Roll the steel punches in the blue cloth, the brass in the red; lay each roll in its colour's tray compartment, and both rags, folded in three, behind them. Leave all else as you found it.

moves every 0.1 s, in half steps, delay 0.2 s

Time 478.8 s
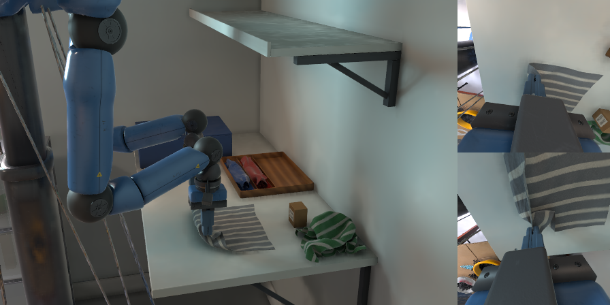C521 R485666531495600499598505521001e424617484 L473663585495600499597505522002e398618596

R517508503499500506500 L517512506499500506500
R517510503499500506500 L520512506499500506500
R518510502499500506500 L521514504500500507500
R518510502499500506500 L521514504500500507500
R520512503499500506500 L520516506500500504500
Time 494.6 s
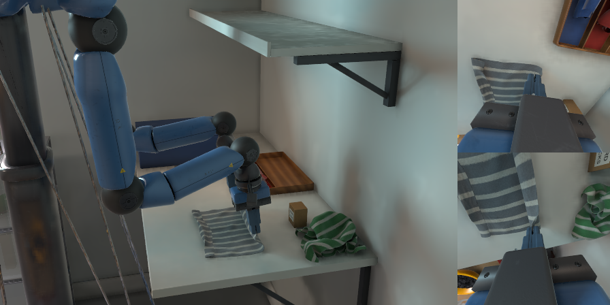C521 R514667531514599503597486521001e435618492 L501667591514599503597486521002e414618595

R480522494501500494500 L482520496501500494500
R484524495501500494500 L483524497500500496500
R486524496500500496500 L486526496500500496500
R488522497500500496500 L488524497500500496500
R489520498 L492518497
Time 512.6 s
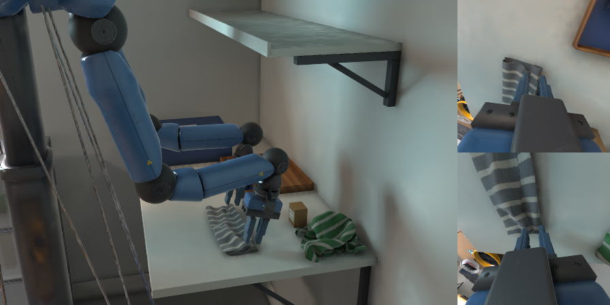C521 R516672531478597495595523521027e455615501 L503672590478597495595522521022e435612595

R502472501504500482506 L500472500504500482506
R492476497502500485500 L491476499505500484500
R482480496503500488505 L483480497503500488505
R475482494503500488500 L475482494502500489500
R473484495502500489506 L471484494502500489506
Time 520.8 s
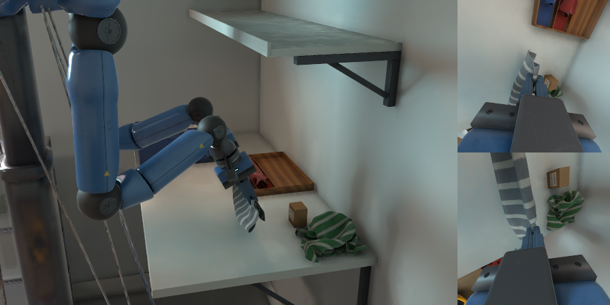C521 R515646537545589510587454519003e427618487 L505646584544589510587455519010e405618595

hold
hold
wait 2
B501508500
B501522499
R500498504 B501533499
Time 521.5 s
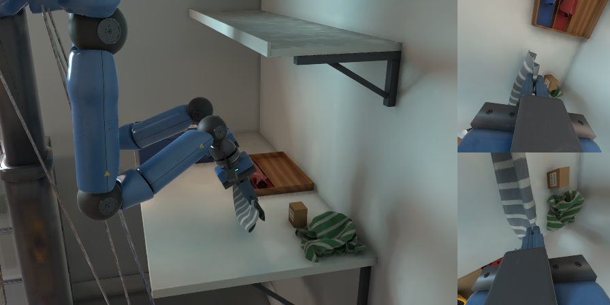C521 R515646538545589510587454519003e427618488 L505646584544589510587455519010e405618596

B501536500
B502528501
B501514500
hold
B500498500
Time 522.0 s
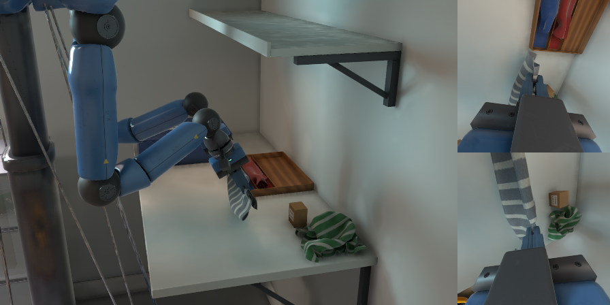C521 R511645555545589509587454519003e424618503 L501646602544589508587455520010e401618611

R502502485502500501500 B500499500
R499500502 B500502500
B500505500
L497502512498500499500 B500507500
B500507500
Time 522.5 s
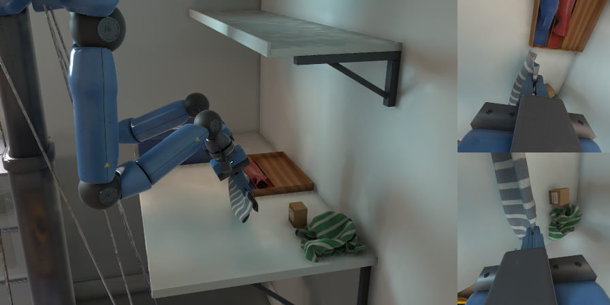C521 R512646553544589510587454519003e424618503 L502646599544589510587455519010e401618611

B501507500
B501507500
B500507500
B500508500
B500509500
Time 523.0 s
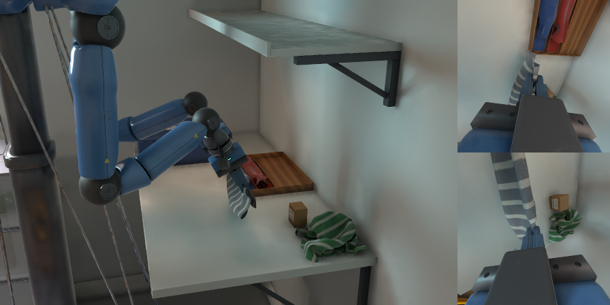C521 R511646557544589510587455519003e423618507 L501646603544589510587455519010e400618615

B501510500
B501510500
B500510500
B500510500
B501510500
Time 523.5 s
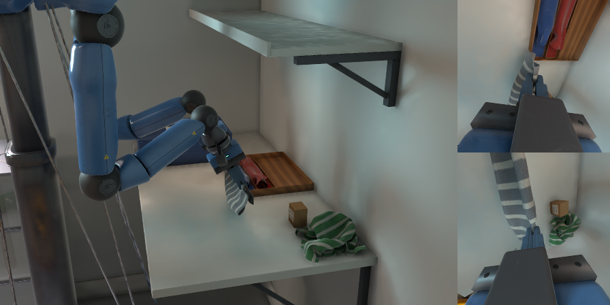C521 R509646562544589510587455519003e421618512 L499646609544589510587455519010e399618620

L497498501 B501511500
B500511500
B500511500
B500510500
B501510500
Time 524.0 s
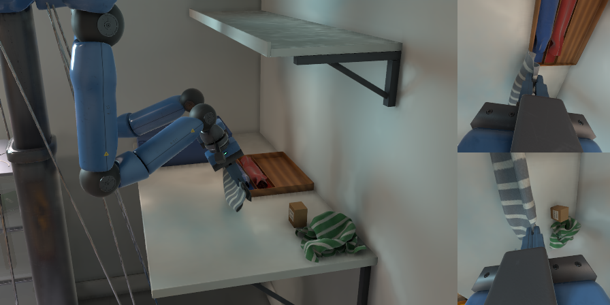C521 R508646569544589510587455519003e420618518 L497646615544589510587455519010e397618626

B501510500
B501509500
B500509500
B500508500
B500508500
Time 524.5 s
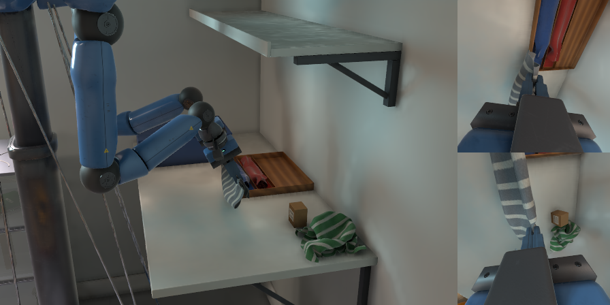C521 R507646573544589510587455519003e419618523 L497646619544589510587455519010e396618631

B500507500
B500507500
B500506500
B501505500
B501503500
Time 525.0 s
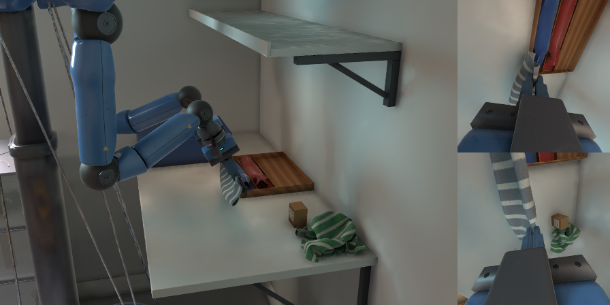C521 R506646577544589510587454519003e418618526 L495646623544589510587455519010e395618635

B500503500
hold
hold
hold
hold
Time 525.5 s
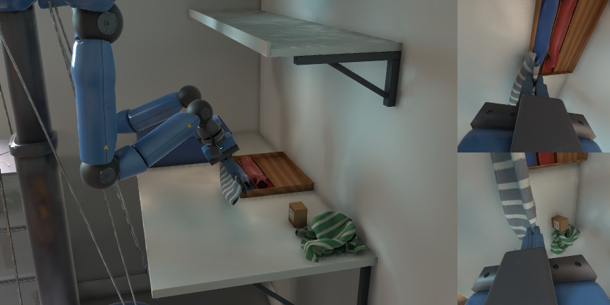C521 R505646578544589510587455519003e417618528 L495646624544589510587455519010e395618636

hold
hold
hold
hold
hold
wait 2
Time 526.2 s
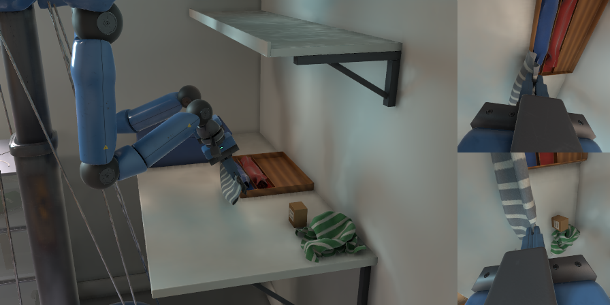C521 R505646578544589510587455519003e417618528 L495646624544589510587455519010e395618636

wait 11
R514498518501500498500 L513498517
R529496537500500496500 L527496536
R539496551501500494500 L537496549
R547496558503500492500 L542496557501500498500
R552494563501500491500 L546496562
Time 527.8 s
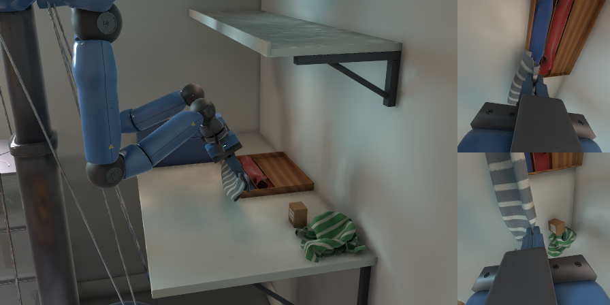C521 R512645586548587510585451518003e423618532 L501645633544589509587455519010e399618635

R551494565501500491500 L547496565501500498500
R553494566504500490500 L550494564
R554496565504500490500 L550496564501500498500
R556498566502500489500 L550498564
R557500567502500489500 L551500565501500498500
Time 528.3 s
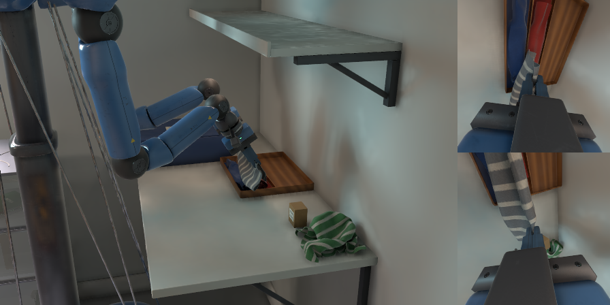C521 R525644603554583511581445518003e437617544 L513644649546589510587453519010e411617637

R561500569503498488500 L555500567
R562502570503498488500 L558502569
R562502567503500488500 L557502567501500498500
R559504563503500488500 L555502563
R555504556505500489500 L551504553499498497500
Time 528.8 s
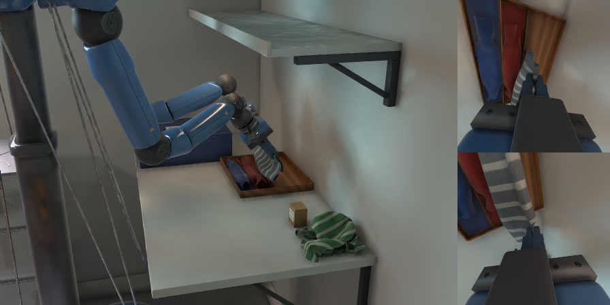C521 R544645623563576513574435516003e449611558 L530645669546588510586453518010e426612644

R550506548505500489500 L545506545
R545512538502500489500 L539512536501500498500
R540520530503500492500 L536518530
R539528524503500492500 L533526523502500497500
R537532521501500494500 L531532519
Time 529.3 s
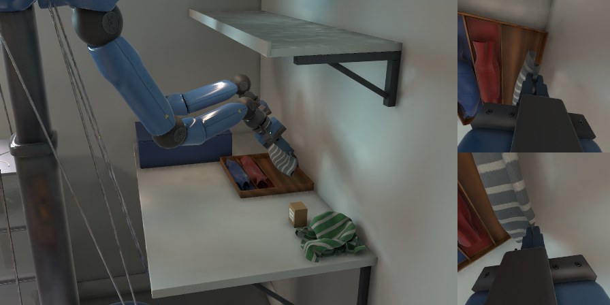C521 R557649635570570515568429514003e459604568 L542649680547587510585451519010e437606650

R527530517501498494500 L524530518
R520524513 L519522514
R510514506501500498500 L508512505
L502502501
hold
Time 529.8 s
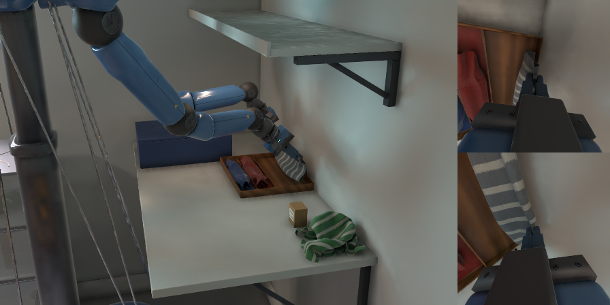C521 R563655639572567516566426514003e465597574 L547655683548587511585450518010e443602652

hold
R498500499
hold
L499500502
hold
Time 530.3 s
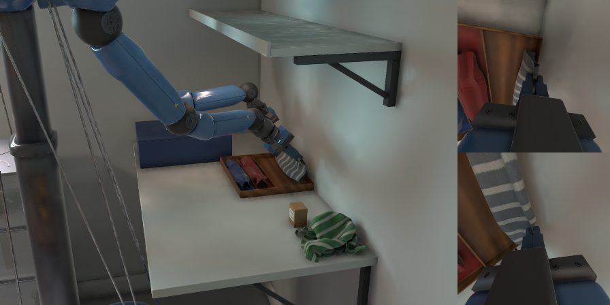C521 R563655638572567516566426514003e465598574 L547655683548587511585450518010e443602652

R499498502
hold
hold
hold
R503508499 L511508502501500491500
R507514500 L518514504502500485500
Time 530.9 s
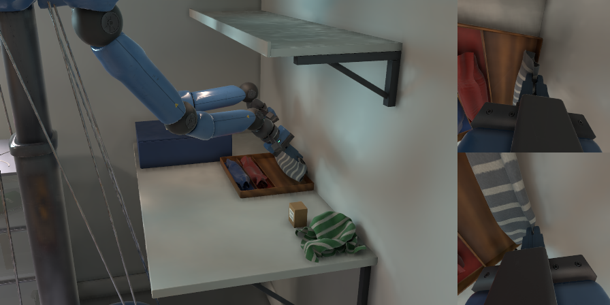C521 R562655639572567516566426514003e465597574 L547655683548587511585450518010e443602652

R509516501 L520518506504500482500
R506518501 L518516504504500482500
R500516500 L509516501503500483500
R494516499 L498514499503500488500
R488512497 L489512498502500489500
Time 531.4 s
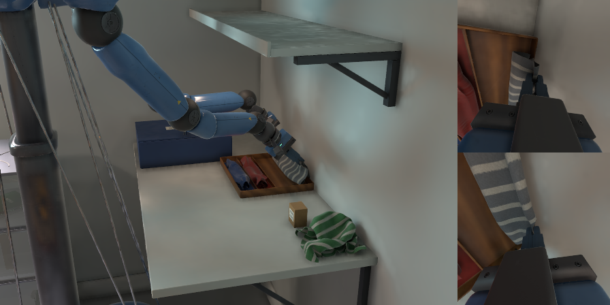C521 R564660639572567516566426514003e468595576 L552660685561578513576437517010e440604652

R486508496 L489508498501500491500
R482504496 L486506496
R482500496 L486500496501500498500
R477500495499500502500 L482500496501500498500
R475500494500500504500 L479500496
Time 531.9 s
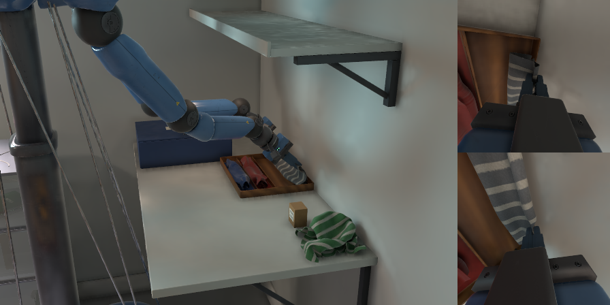C521 R560662638572567516566426514003e464598574 L549662684566574514572433516010e435607650

R475500494500500504500 L477500495
R475500494498500503500 L477500495
R474502493498500503500 L475502494
R473504495500500504500 L474504496
R471506494499500506500 L473506495
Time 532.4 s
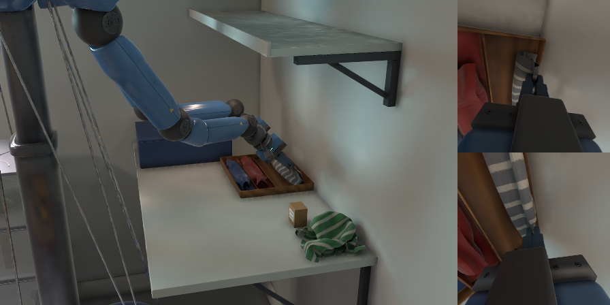C521 R553662636570570515568429515003e459602570 L542662683566573515572432516010e428610648

R471506494499500506500 L475506494499500502500
R475508494499500506500 L477506495
R482506496499500506500 L483504497
L489504498
hold
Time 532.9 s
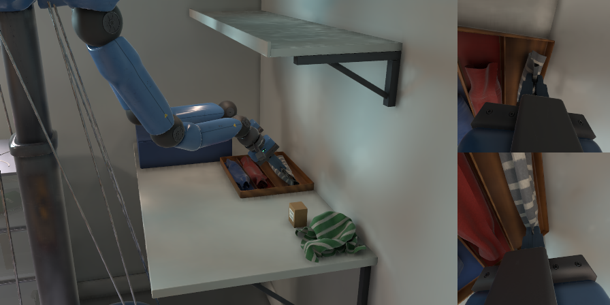C521 R546664635565574514572433516003e456605568 L536664681566574514572433516010e422613646

hold
hold
R496504500499500506500 L500504500500500504500
R489510498497500512500 L498510499498500511500
R489514498498500515500 L497514501499500513500
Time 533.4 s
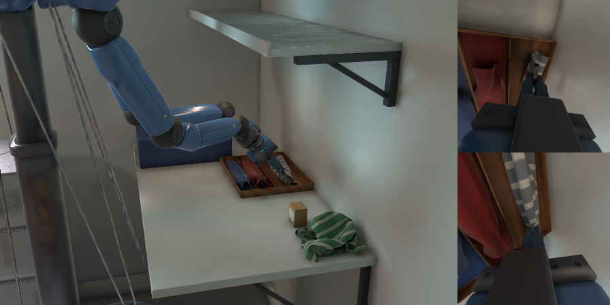C521 R546665635565575514573434516003e456605568 L536664681565574514573433516010e423613646

R489518498497500517500 L497516501498500515500
R491518499496500518500 L500516500496500514500
R494518499496500518500 L500516500496500514500
R499516502498500515500 L499516502498500515500
R502514501499500513500 L499514502498500515500
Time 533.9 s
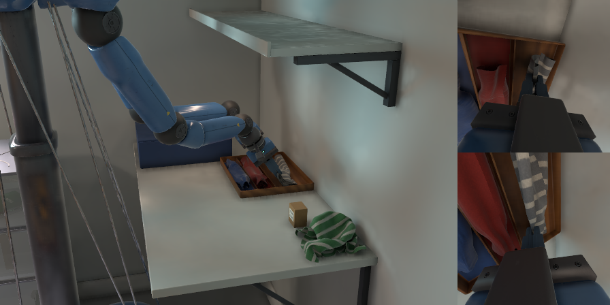C521 R543670634551585511583448519003e460602571 L535669681554583512581444518010e428610648

R505512503497500512500 L502514501497500512500
R508514503497500512500 L504514500497500512500
R510512504498500511500 L503512502497500512500
R508510503497500508500 L502510501498500511500
R508508503499500506500 L502508501499500509500
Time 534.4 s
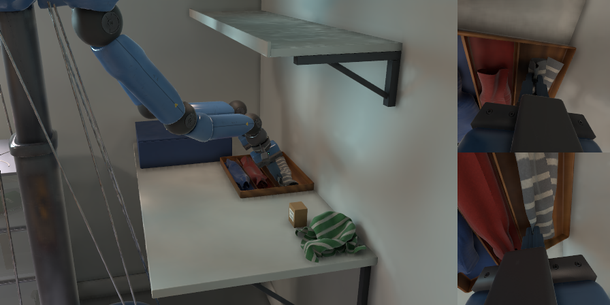C521 R545673635542590509588457519003e467595576 L536673682545589510587454519010e436606651

R506508501499500506500 L502508501497500508500
R506506501500500504500 L502506501497500508500
R504506500500500504500 L502504501499500506500
hold
L500502500
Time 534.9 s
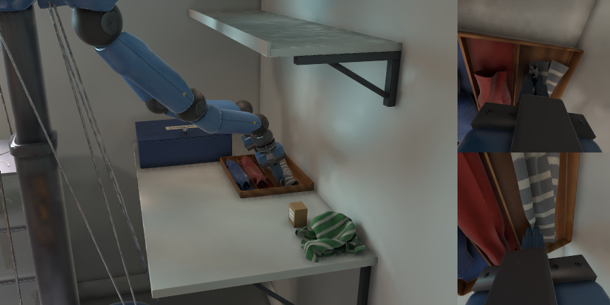C521 R547675636537592508590462520003e473588580 L537675682537592508590462520010e441603652

hold
hold
hold
R498496496500500496500 L502496501501500498500
R495486497501500491500 L503492499
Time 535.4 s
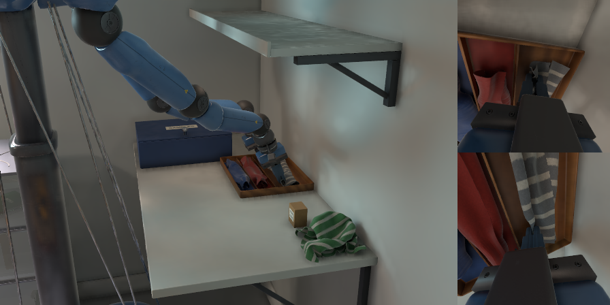C521 R547675636537593508590462520003e474587581 L536675682537593508591462520010e441603652

R494476499503500488500 L503488499500500496500
R494470499503500483500 L502486501501500494500
R493468500503500483500 L502486501501500494500
R494466501504502482500 L503486499500500496500
R503466502506502480500 L504488500500500496500
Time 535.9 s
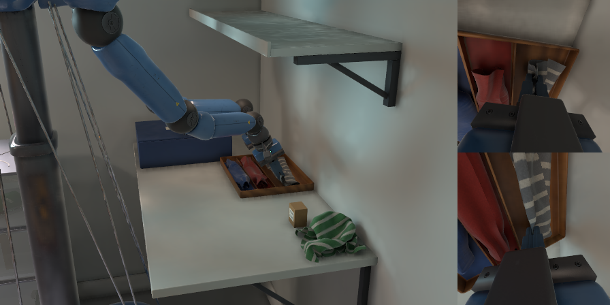C521 R545668636549587511585450519003e464598574 L537672682541591509589458519010e439604652

R511466505505500477500 L506490501501500494500
R519468507505500477500 L506490501503500492500
R524474508504500479500 L506490501503500492500
R530480509503500480500 L504490500501500494500
R533486511503500483500 L506490501501500494500
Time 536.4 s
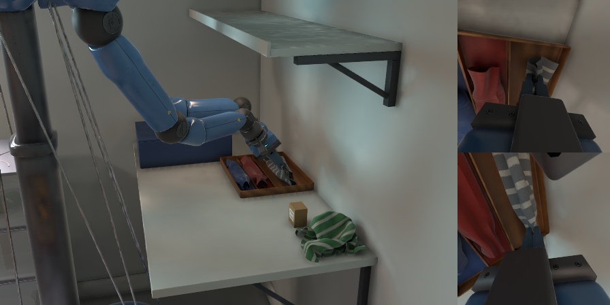C521 R549661637564576514574435516003e459603570 L539670683546588510586453519010e437606651

R536492511504500486500 L506492501501500491500
R536494511504500486500 L506492501501500491500
R531494510503500488500 L504494500
R524496508501500491500 L502494501502500497500
R514496504
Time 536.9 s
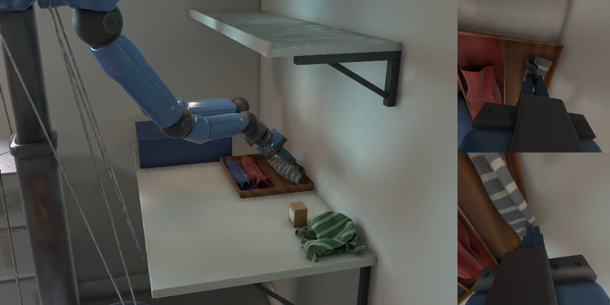C521 R559658640574565516564424514003e463599574 L540667683551585511583448518010e435607651

L500500500
hold
hold
hold
hold
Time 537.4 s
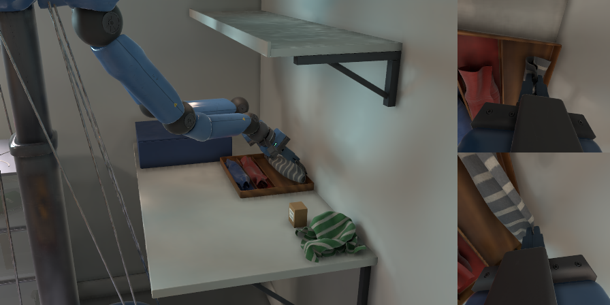C521 R560658641575565516563424514003e464598575 L541667683552585512583447518010e435607650

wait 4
R510500499501500498500 L511490502500500496500
R521502501500500496500 L523482505501500491500
R522504502501500494500 L527480505502500489500
R519504500 L523484505502500489500
R510510499 L512492503503500492500
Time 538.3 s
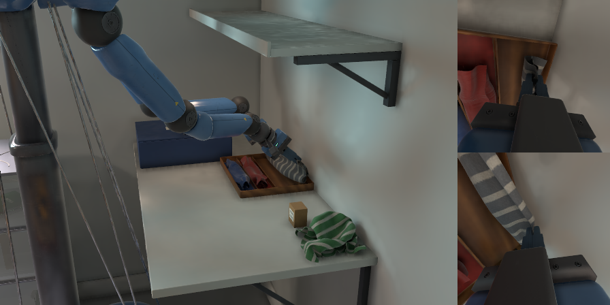C521 R564658641576562517561422513003e467595577 L544664684556582512580442518010e436606651

R501516498 L504498500501500494500
R498520496 L500504500
R498518496 L498506499
R492510497 L496506500
R484504495498500503500 L492506497
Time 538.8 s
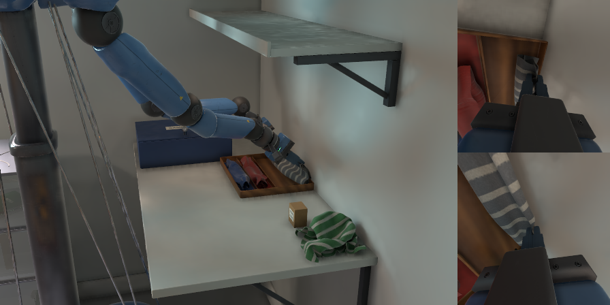C521 R565662641577562517561422513003e469592579 L546664684560579513577439517010e436606651

R475500491499500506500 L488504497501500503500
R469498493499500509500 L483502497
R468502491498500511500 L483502497500500504500
R472504492498500511500 L483506497
R474506493498500511500 L485508498499500506500
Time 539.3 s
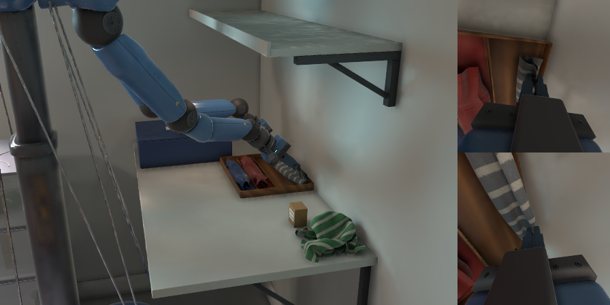C521 R558663639572567516566426514003e464598574 L543666684558580513578440517010e434608650

R474508493497500512500 L485510498499500506500
R475508494496500514500 L488510497499500506500
R475510494495500516500 L486510496499500506500
R477510495497500517500 L488508497497500508500
R479512496497500517500 L489510498499500509500
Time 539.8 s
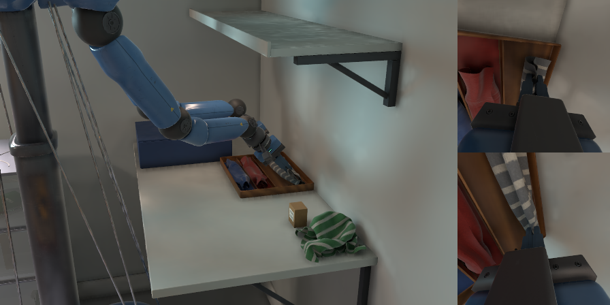C521 R551666637563576514574435516003e461601572 L539668683554583512581445518010e432608650

R482514496496500518500 L491510499499500509500
R483516497496500518500 L492512497496500510500
R488516497496500518500 L494512499496500510500
R490516496497500520500 L494512499498500511500
R492520497497500517500 L497514498498500511500
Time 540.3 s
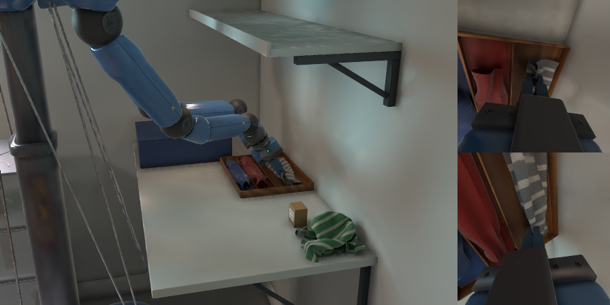C521 R546670636550586511584449519003e464598574 L537672682546588510586453519010e435607650

R497520498497500517500 L498514499497500512500
R498518499498500515500 L498512499498500511500
R498514499498500511500 L500510500499500509500
R498508499499500506500 L498506499499500506500
hold
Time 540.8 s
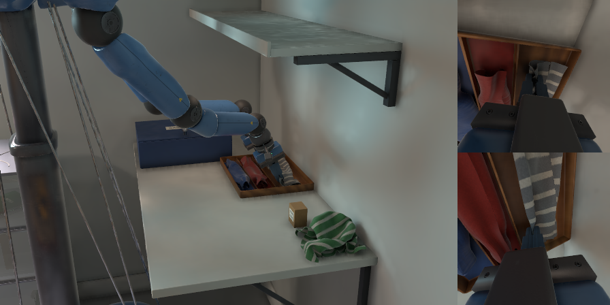C521 R545675636538592509590461520003e470592578 L536675682538592508590461520010e440604652

R498502499
hold
R500500500
R500500500500500500506 L502500501500500500510
R503500499
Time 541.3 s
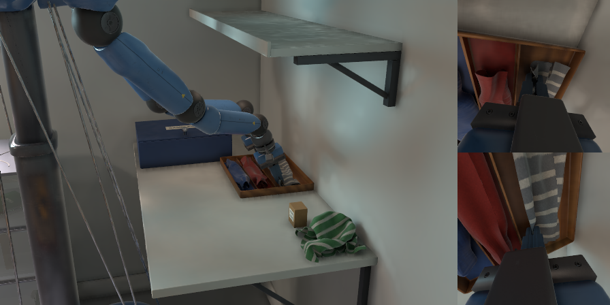C521 R545675636536593508591463520003e471591579 L536675682537593508591463520010e441603652

R504498500500500500513 L503500502500500500513
R506496501 L504498500
R506496501 L504496500500500500514
R504496500
R502496501 L500496500
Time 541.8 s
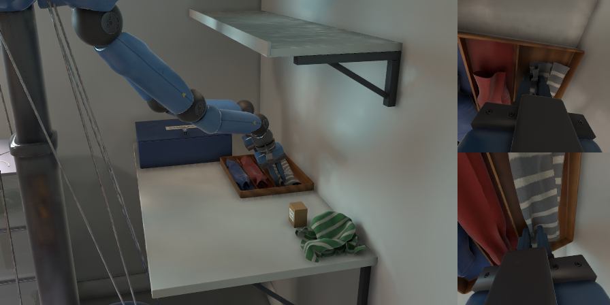C521 R546675636536593508591463520016e472589579 L537675682537593508591463520024e442603653

R500490500 L498490499
R498484499 L496482500
R497478498 L494474499
R496472500 L492472497
R494470499 L494472499
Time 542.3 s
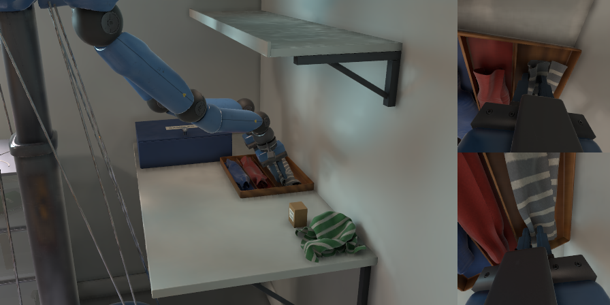C521 R546672636536593508591463520016e471591578 L537672682537593508591463520024e440604652

R492466497500500500503 L496474500
R486464492 L501480503
R482462487500500500505 L504484505501500503503
R474462477 L506484509500500504500
R468460468499500497500 L507484511500500504505
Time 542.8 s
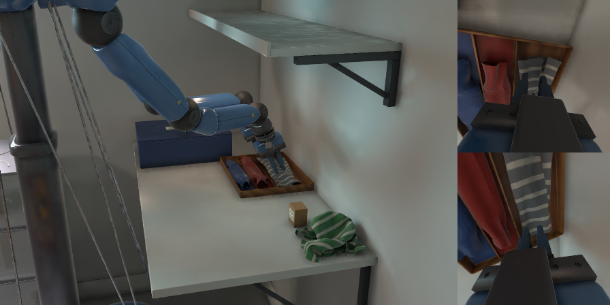C521 R543662634536593508591463520021e465598573 L536665683536593508591463520024e439604652

R462464462 L509486513499500506500
R460468458501500498503 L509488513499500506500
R458476455501500498500 L507490511500500504500
R454482450499500497500 L504494509500500504500
R448486444500500496500
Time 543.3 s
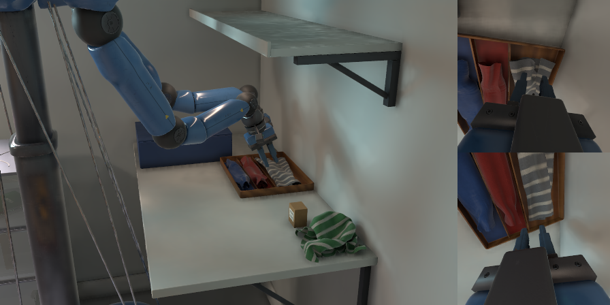C521 R534653625538592509590461520024e454608562 L538662686531595507593468520029e445600655

R446488440500500496504
R445488437500500496500
R447490441
R457494452499500497500
R470496465
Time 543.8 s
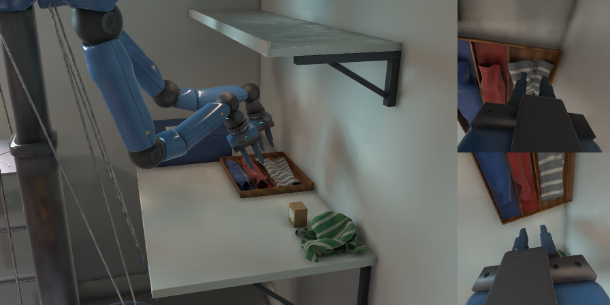C521 R518649607542590510588457519028e439616547 L538662686530595507593469520029e446599655

R484498480
R495498492500502500503
R500500500
hold
hold
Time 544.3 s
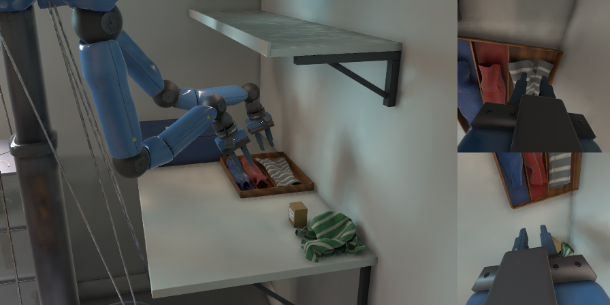C521 R514648602543590509588456519028e434617543 L538662686530595507593469520029e446599655

R500500500500500500503
hold
hold
L507506504500500496494
L516512508501500491486
L521516511502500489500
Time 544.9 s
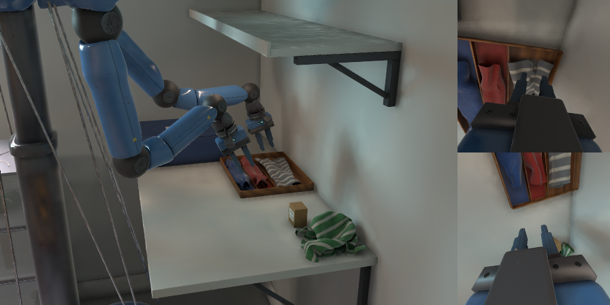C521 R514649603542590509588456519031e435617543 L539662687531595507593468520029e446599655

L526520511503500488480
L524524510502500489500
L521524508502500489492
L519522507503500492500
L516524505501500494495
